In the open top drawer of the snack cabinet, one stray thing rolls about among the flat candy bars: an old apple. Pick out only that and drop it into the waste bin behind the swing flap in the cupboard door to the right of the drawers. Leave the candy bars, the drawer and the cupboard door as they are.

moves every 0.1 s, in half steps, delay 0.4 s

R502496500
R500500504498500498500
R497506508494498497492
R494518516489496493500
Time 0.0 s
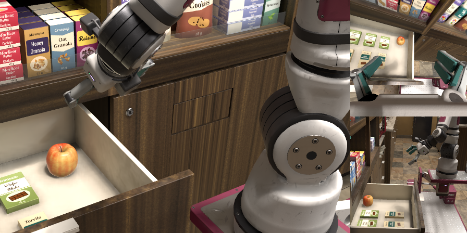C531 R476610458476567570578469555120e552506417

R488530525483492488493
R483542532479486488500
R480550538475484488495
R478554542475482490500
R475560546475478492500
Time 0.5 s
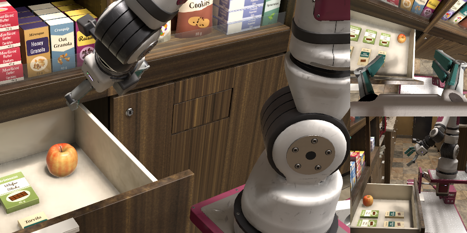C531 R474614461478574564574470560104e548506418

R475566548479474492500
R473572554483472492500
R471574553487472493500
R473574552490470495500
R473576550496470496500
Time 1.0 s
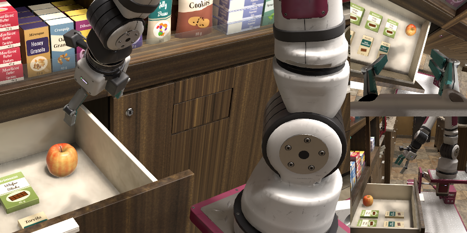C531 R468631473477588542558478579099e532508424

R473578550502470496500
R471582547507470495500
R471578547511470495500e376582478
R471572545514470497500e381590468
R474566542516474500500e393592465
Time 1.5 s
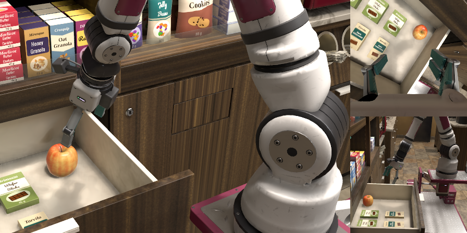C531 R459655488473592529530480593099e508520440

R481548532514480499500e419578468
R488530519510486499500e448556475
R495514510506494501500e472530483
R500504502504498500500e487514491
Re497504494
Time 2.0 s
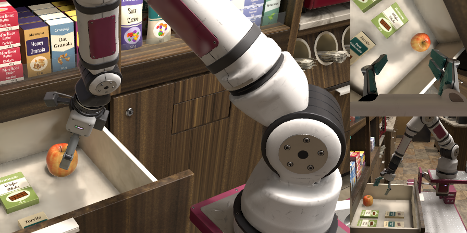C531 R453672499469590531508470595099e480542435

hold
hold
hold
hold
R502494500
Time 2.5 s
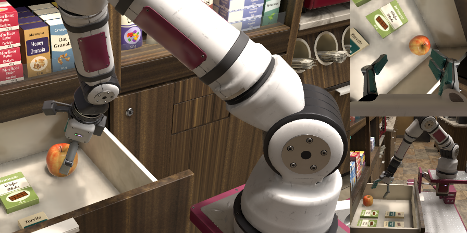C531 R452675500468589533505467594099e476546432

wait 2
R502498502
R501504510
R498514522
R490530539
R485542553
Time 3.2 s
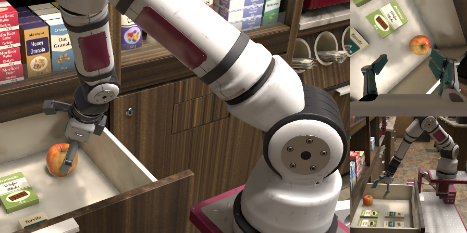C531 R452675500468589533506467594099e476546433

R482548557502500502500
R481548552
R480546540
R483538528
R488528517
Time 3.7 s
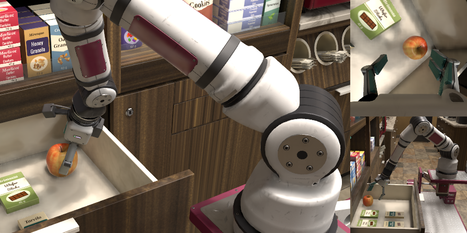C531 R448686512468589533506467594099e472557442

R493520511
R497508506
R500500502
hold
R502496500500500500460
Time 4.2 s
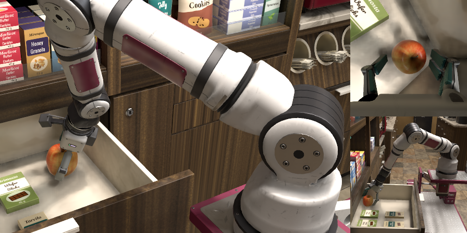C531 R444695518468588534506466594099e468568448

R502496500500500500460
R502496500500500500460
R502496498500500500460
R502496500500500500490
R502496500500500500490
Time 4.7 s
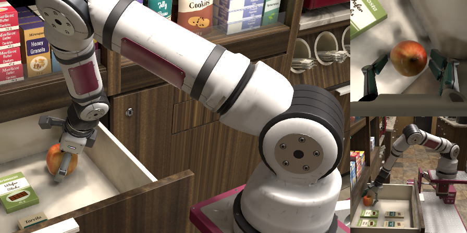C531 R444695519468588534506466594083e468569448

R502496500500500500490
hold
hold
hold
hold
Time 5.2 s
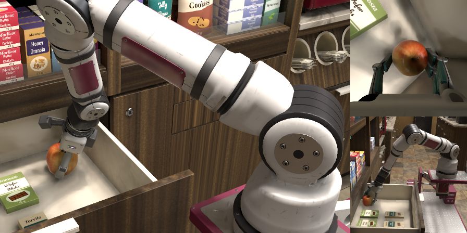C531 R444695519468589533506467594074e468568448

R505488488502502502500
R512478475
R520458462501500506500
R526436456499500508500
R532416457497500512500e521434454
R536402465495502514500e534422463
R542398478494504518500e552412487
R551400493492506521500
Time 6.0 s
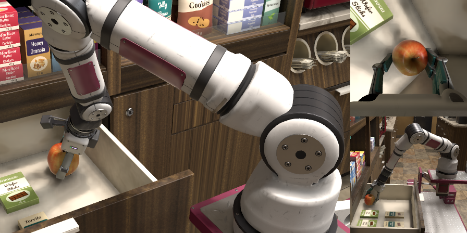C531 R447689512465587534508466594073e468562440

R565408512492510525500
R575424529491514527500
R586450547491516529500
R591472557493520529500
R594494565497522528500
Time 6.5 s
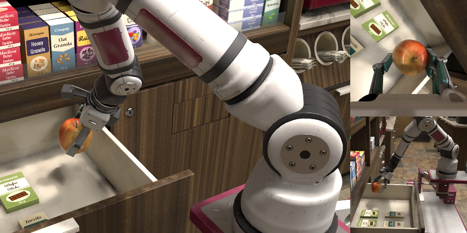C531 R461662507451581532518473595073e482540438

R592510565501522526500
R590522565502524524500
R588530563504524522500
R586534563506522521500e534572608
R587538561506522521500
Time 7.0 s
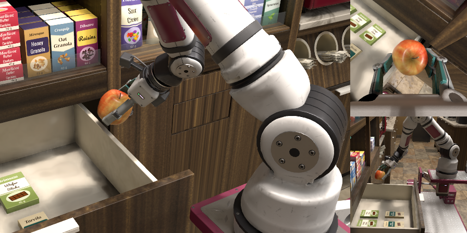C531 R485657521438568539541485590073e490543460

R587540559506522521500
R583544556508522519500
R585546558508524519500
R585546557508524517500e569580571
R585546555510522517500e572578563
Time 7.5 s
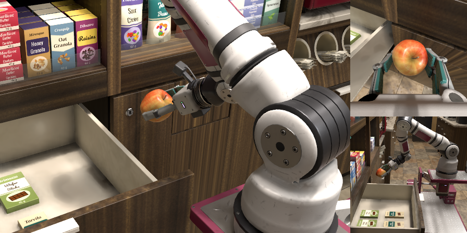C531 R506666537436555554559491580073e500563489

R581548554510520517500e571580553
R579548552509520515500e570576543
R570542545509518513500e563564532
R553530533505512509500e546548521
R532518521504506504500e527528511
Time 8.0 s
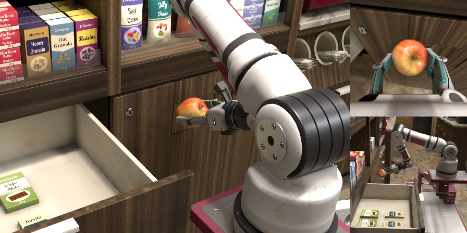C531 R528680552441538571576496565073e518586507

R515506510e514510505
R506498501500502500500
hold
hold
R500496500
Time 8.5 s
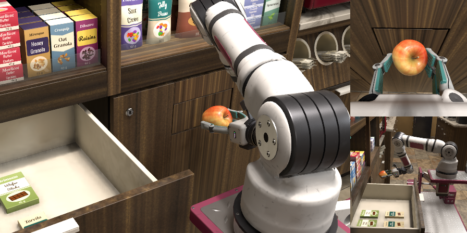C531 R543690562446529579583500556073e530597513

hold
R500496500
R498496500
hold
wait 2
R495500512504500502500
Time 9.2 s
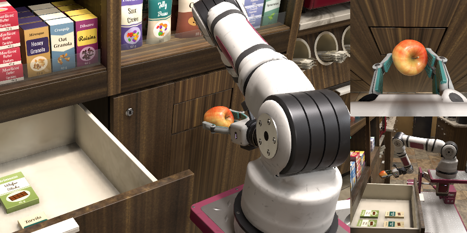C531 R543689562447529579583500556073e530596513

R486504523506500505500
R477506534507500507500
R470508541509500509500
R470508543509500507500
R472504541508500505500e500516500
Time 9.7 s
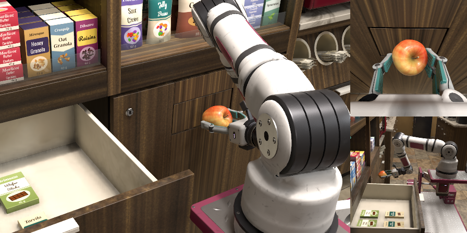C531 R540690565446526580583500556073e529598513

R474502538506500505500e500514500
R476500536506500505500e500512500
R474502536508500505500e502514500
R474500536508502505500
R476500538508502505500
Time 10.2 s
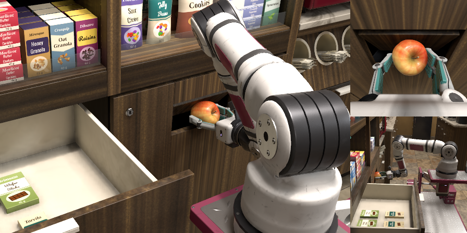C531 R532693577445517581583501556073e529604513

R476500536510500505500
R477500534509500507500
R479502534509500507500
R481502530508500505500
R486502523506500505500
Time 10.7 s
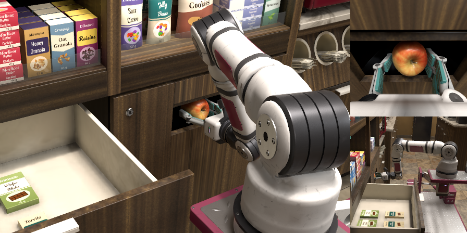C531 R526695587444508583583500556072e530610513

R491498511
hold
hold
R502496500
R502498500500500500524
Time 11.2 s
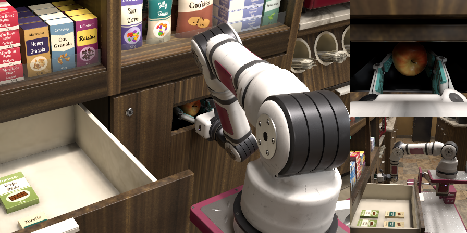C531 R521696593444502583583501556072e530616512

hold
hold
hold
R504496498
R509494489e506492503
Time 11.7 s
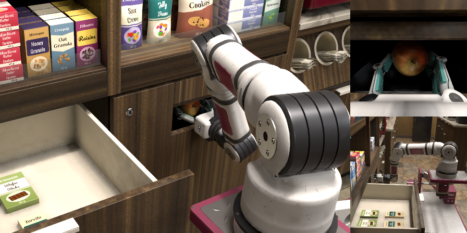C531 R521696593444502583583501556093e530616512

R516494477498500498500
R526494462496500496500
R533492451496500496500
R535492449496500496500e504478502
R531492455494500495500
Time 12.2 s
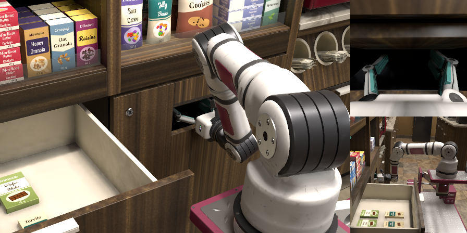C531 R523695591444503583583501556096e531614513

R530492457492500495500
R528492461492498495504
R533490455491500493500
R537486445489500491511e498470500
R540480442485498490500e502460500
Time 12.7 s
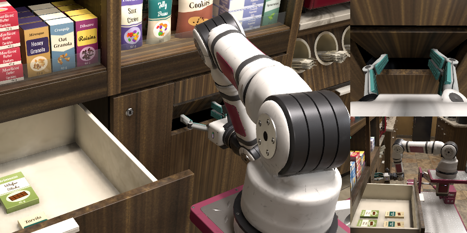C531 R532694577445511583583500556096e531609513

R544478442483498490500e502458500
R535480453487500491500
R521486470492500495500
R510494485
R504496496500500500503
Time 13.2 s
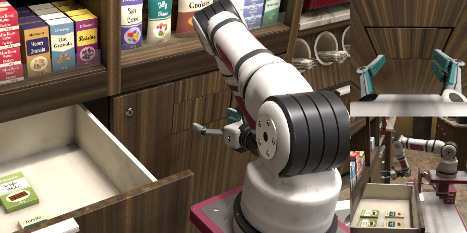C531 R542690562446526580583500556107e530600513

hold
hold
hold
hold
hold
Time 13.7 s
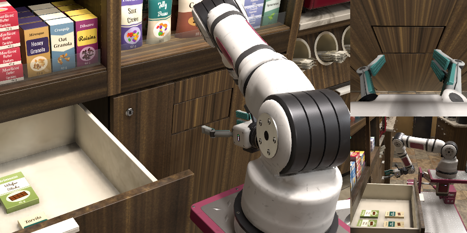C531 R544689559447529580583500555110e530597513

hold
hold
hold
hold
hold
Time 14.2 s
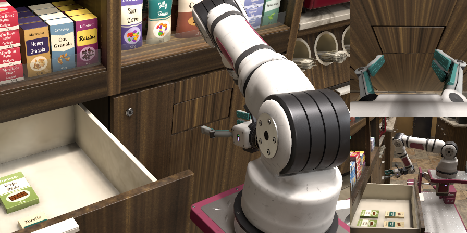C531 R544689559447529580583500556110e530597513

hold
hold
hold
hold
hold
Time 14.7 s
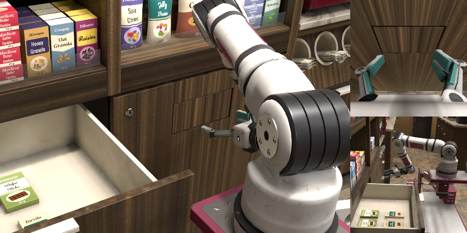C531 R544689559447529580583500556110e530597513

done
